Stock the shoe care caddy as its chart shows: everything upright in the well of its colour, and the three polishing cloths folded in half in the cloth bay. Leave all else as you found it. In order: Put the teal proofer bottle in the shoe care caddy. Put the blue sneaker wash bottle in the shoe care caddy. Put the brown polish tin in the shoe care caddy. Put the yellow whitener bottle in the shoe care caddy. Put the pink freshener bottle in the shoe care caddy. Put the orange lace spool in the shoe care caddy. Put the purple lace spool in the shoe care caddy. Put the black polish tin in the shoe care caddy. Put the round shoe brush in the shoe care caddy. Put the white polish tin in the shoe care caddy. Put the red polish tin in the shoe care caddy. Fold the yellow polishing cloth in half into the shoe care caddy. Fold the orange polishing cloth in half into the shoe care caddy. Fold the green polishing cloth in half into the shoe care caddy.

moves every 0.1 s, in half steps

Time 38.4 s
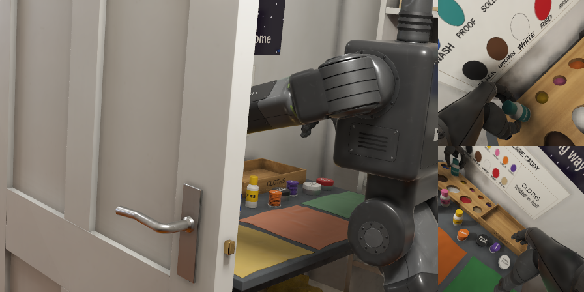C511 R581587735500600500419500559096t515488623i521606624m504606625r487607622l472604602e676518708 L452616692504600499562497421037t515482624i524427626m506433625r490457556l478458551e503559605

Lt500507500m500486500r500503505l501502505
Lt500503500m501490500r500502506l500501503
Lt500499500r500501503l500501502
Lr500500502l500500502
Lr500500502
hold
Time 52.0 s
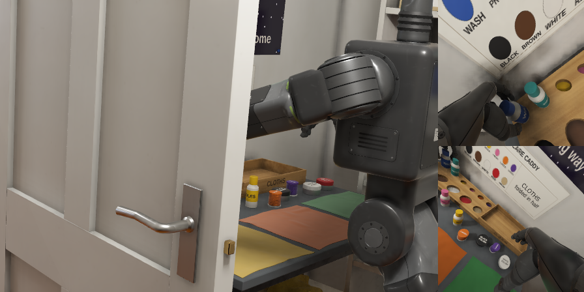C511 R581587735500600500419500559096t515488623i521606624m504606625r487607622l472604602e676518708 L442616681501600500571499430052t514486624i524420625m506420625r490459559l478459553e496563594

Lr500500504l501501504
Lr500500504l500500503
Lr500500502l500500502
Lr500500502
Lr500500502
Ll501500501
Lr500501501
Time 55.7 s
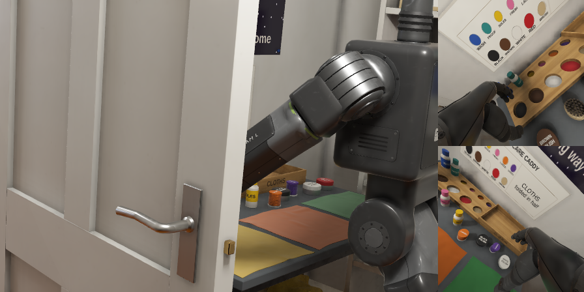C511 R581587735500600500419500559096t515488623i521606624m504606625r487607622l472604602e676518708 L472602663499600500565500424060t515491624i524416625m506416625r490460566l479461560e504587575

L512502491
hold
hold
hold
Le508506508
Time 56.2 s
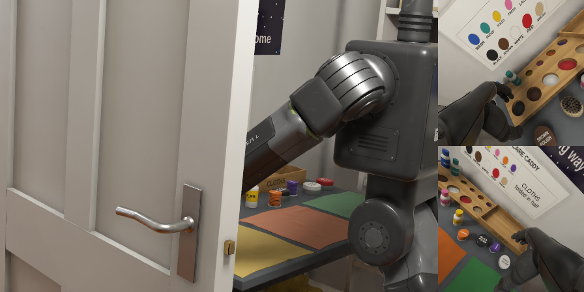C511 R581587735500600500419500559096t515488623i521606624m504606625r487607622l472604602e676518708 L473603662500600500565500424060t515491624i524416625m506416625r490460566l479461560e505588574

Le526518520
L500498498e542526530
Le549528536
Le542522532
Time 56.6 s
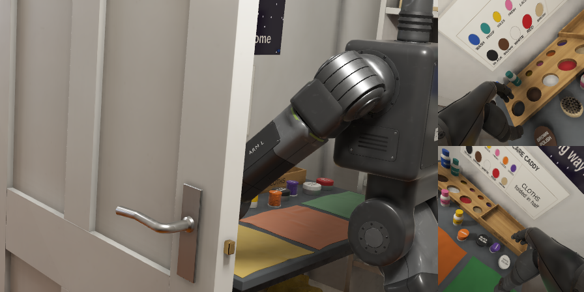C511 R581587735500600500419500559096t515488623i521606624m504606625r487607622l472604602e676518708 L473602662500600500565500424060t515491624i524416625m506416625r490460566l479461560e511592579

hold
hold
hold
hold
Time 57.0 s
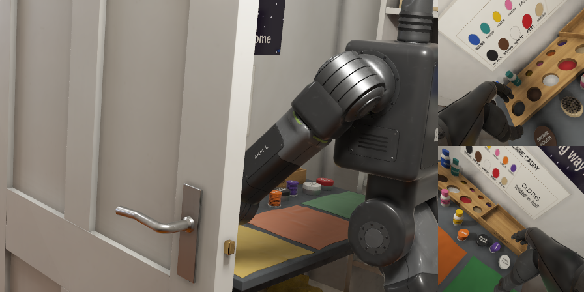C511 R581587735500600500419500559096t515488623i521606624m504606625r487607622l472604602e676518708 L473603662500600500565500424060t515491624i524416625m506416625r490460566l479461560e514594581

hold
L503502495t500501500i500499500m500499500
L506508491t500506500i500493500m500494500e497502487
L511514486e495504476
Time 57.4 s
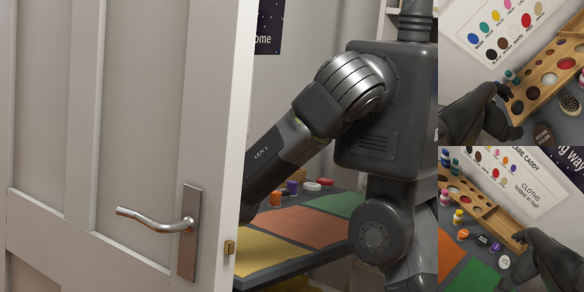C511 R581587735500600500419500559096t515488623i521606624m504606625r487607622l472604602e676518708 L474604661500600500565500424066t515494624i524412625m506413625r490460566l479461560e514594580

L514518485t500505500e495506470
L521524480e494508464
L526528477e494510455
L529536472
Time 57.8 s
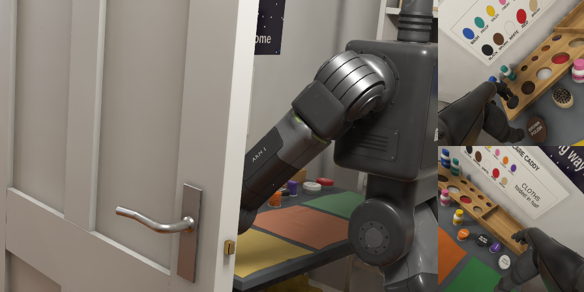C511 R581587735500600500419500559096t515488623i521606624m504606625r487607622l472604602e676518708 L478609657500600500565500424072t515497624i524409625m506410625r490460566l479461560e513596572

L532540470
L532548470
L526550475
L516552483
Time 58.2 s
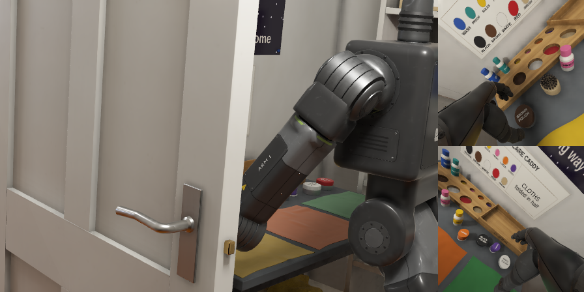C511 R581587735500600500419500559096t515488623i521606624m504606625r487607622l472604602e676518708 L484618652500600500565500424072t515497624i524409625m506410625r490460566l479461560e517601565

L506548491
L501542496
L499534496
L500526498
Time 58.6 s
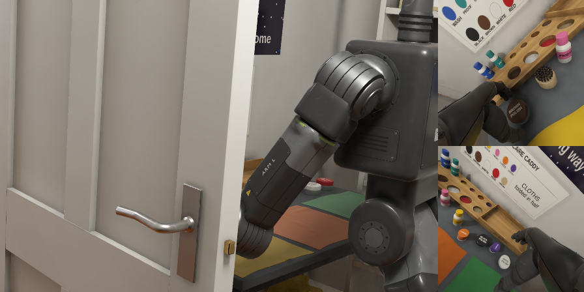C511 R581587735500600500419500559096t515488623i521606624m504606625r487607622l472604602e676518708 L484626652500600500565500424072t515497624i524409625m506410625r490460566l479461560e520603562

L500516498
L500508500
hold
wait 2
Lt500495500i500507500m500505500
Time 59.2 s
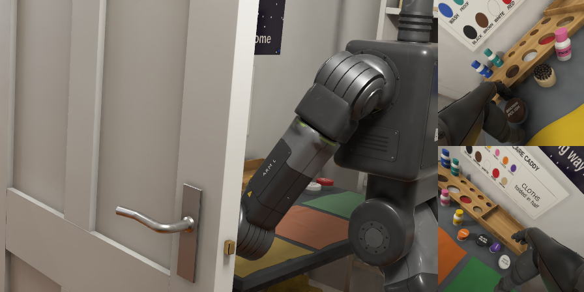C511 R581587735500600500419500559096t515488623i521606624m504606625r487607622l472604602e676518708 L484628652500600500565500424072t515497624i524409625m506410625r490460566l479461560e521603561

hold
Lt500495500m500505500
Lt500495500i500506500m500505500
Lt500496500i500506500m500505500
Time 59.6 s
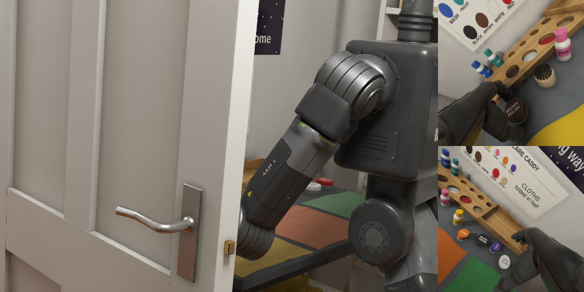C511 R581587735500600500419500559096t515488623i521606624m504606625r487607622l472604602e676518708 L484628652500600500565500424060t515491624i524417625m506416625r490460566l479461560e521603561

Lt500496500m500505500
Lt500496500i500501500m500505500
Lt500496500i500499500m500505500
Lt500496500m500505500
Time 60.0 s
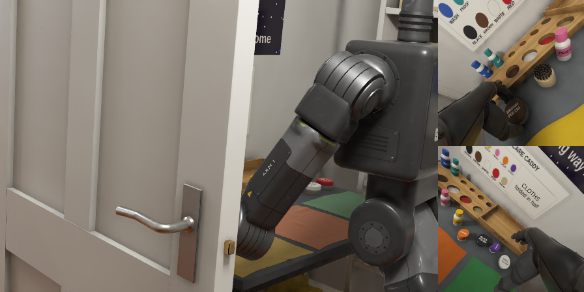C511 R581587735500600500419500559096t515488623i521606624m504606625r487607622l472604602e676518708 L484628652500600500565500424051t515487624i524420625m506422625r490460566l479461560e521603561

Lt500496500m500505500
Lt500499500i500501500m500501500
Lt500493499i500504500m500503499r500500499l500499499
Lt501486498i499507500m500506498r500500497l501500497
Lt501482497i499508499m500508497
Lr500500497l501499497
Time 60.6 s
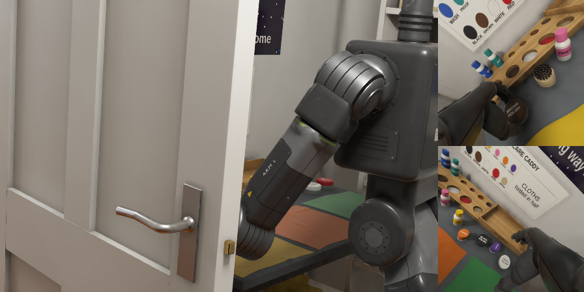C511 R581587735500600500419500559096t515488623i521606624m504606625r487607622l472604602e676518708 L484628652500600500565500424046t515484624i524422625m506424625r490460563l479461557e521603561

Lt501482497i499509499m500510498r500500497l501499497
hold
Lr500500497l500500498
Lr500500497l500500498
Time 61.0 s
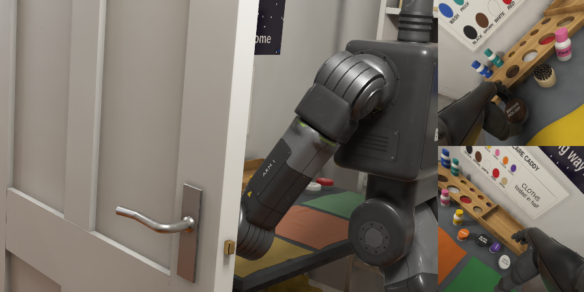C511 R581587735500600500419500559096t515488623i521606624m504606625r487607622l472604602e676518708 L484628652500600500565500424046t515484624i524422625m506425625r490460560l479460554e521603561

hold
L499492498r500499497l500499498
L499486498
L498474500
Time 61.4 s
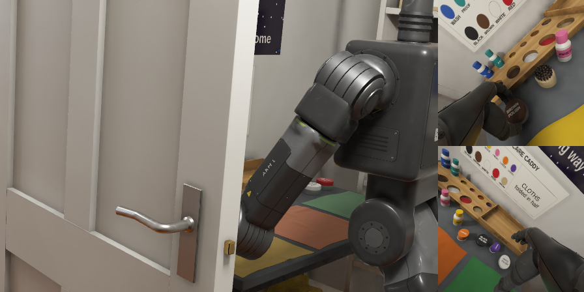C511 R581587735500600500419500559096t515488623i521606624m504606625r487607622l472604602e676518708 L484626652500600500565500424046t515484624i524422625m506425625r491459557l479459552e521603561

L498466500
L497454505r499499499l500499499
L493452513
L486462534500502500500
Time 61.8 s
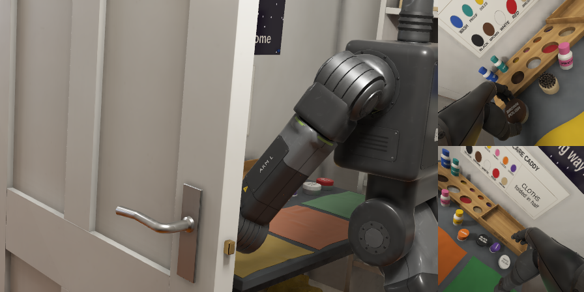C511 R581587735500600500419500559096t515488623i521606624m504606625r487607622l472604602e676518708 L483618654500600500565500424046t515484624i524422625m506425625r490458556l478458551e519601564

L478478552500504500500r500498499e465468545
L472490565500506500500e451456544
L470496567500506500500e447448541
L470498567e462454549
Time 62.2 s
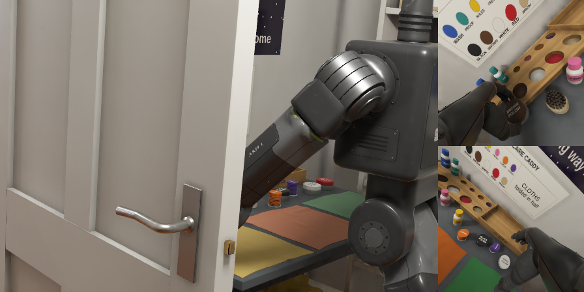C511 R581587735500600500419500559096t515488623i521606624m504606625r487607622l472604602e676518708 L478616666500600499562499421046t515484624i524422625m506425625r490457556l478458551e511594573

L472496567502504499500
L475498562502504499500
L479500555502504500500
L485508540502504500500
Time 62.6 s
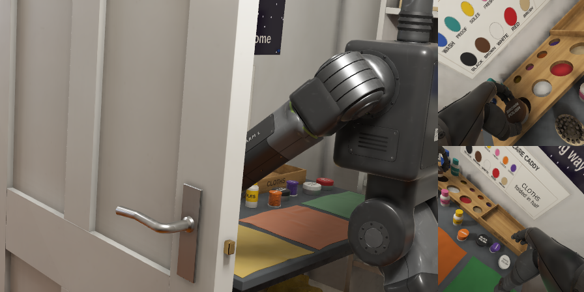C511 R581587735500600500419500559096t515488623i521606624m504606625r487607622l472604602e676518708 L474617678501600500560499420046t515484624i524422625m506425625r490457556l478458551e508587584

L487514528
L493518513
L497516505
hold
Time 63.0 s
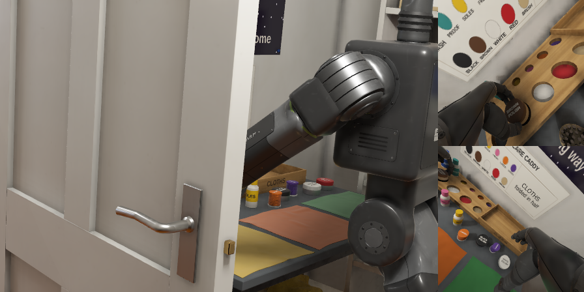C511 R581587735500600500419500559096t515488623i521606624m504606625r487607622l472604602e676518708 L473620681501600500559500419046t515484624i524422625m506425625r490457556l478458551e509586587

L500502498
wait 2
L501500496502500500500
L501502496
L501504496
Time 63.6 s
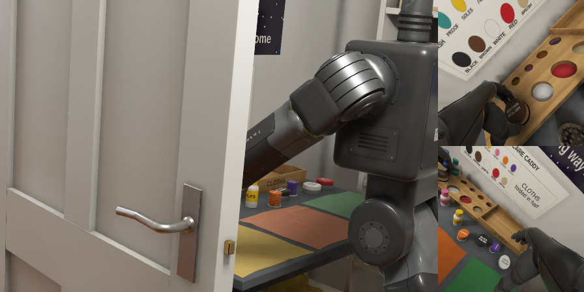C511 R581587735500600500419500559096t515488623i521606624m504606625r487607622l472604602e676518708 L473621681500600501559501419046t515484624i524422625m506425625r490457556l478458551e509587586

L500502498
L500504498
L500506498
L500508498
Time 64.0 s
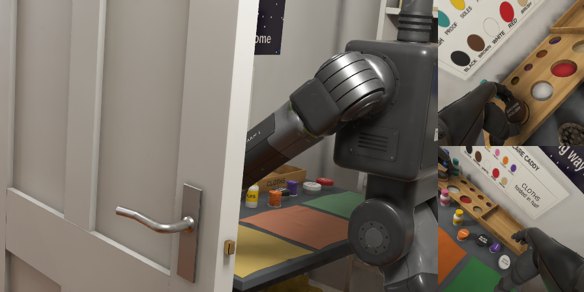C511 R581587735500600500419500559096t515488623i521606624m504606625r487607622l472604602e676518708 L473622681500600501559501419046t515484624i524422625m506425625r490457556l478458551e509587586

L500510498
L500510498
L500510498
hold
